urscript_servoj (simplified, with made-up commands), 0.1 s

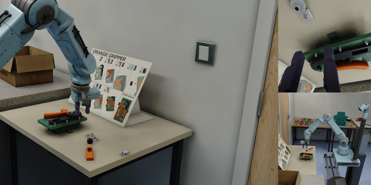R joints 22 38 34 105 -31 47 -72, 565 49 101, 3 14 -99, -98 17 -1, 32. Torso joints 540. Base. Camera -157 -942 544, 70 66 -28, 70 -71 6
servoj([0.3763, 0.6608, 0.5956, 1.8361, -0.5430, 0.8253, -1.2583])
rq_move(142)
set_torso([0.540])
set_base([0.000, 0.000, 0.0000])

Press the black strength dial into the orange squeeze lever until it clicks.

servoj([0.5071, 0.6580, 0.5863, 1.9293, -0.4275, 0.6597, -1.1635])
set_base([0.000, 0.000, -0.0003])
